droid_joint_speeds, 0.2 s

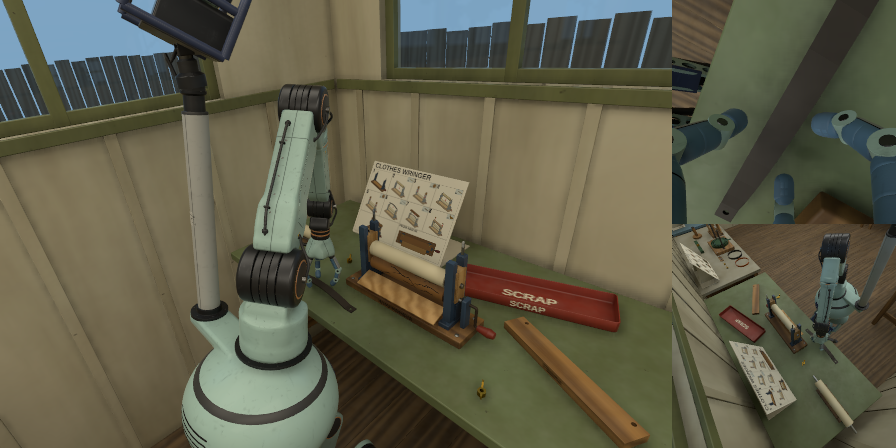R joints -36 27 125 -3 27 40, 251 237 36, -14 0 -99, 99 -2 -14, 62, tips 0 -41 147, 29 16 147, -37 21 146. Torso joints 208. Base. Camera -347 -580 740, 57 68 -45, 74 -67 -8

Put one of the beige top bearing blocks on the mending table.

[0.07, -0.44, 0.06, 0.04, 0.38, -0.12, 0.54, 0.000, 0.000, 0.000, 0.019, 0.011, 0.000, 0.009, -0.006, 0.000, 0.000, 0.000, 0.000, 0.00]
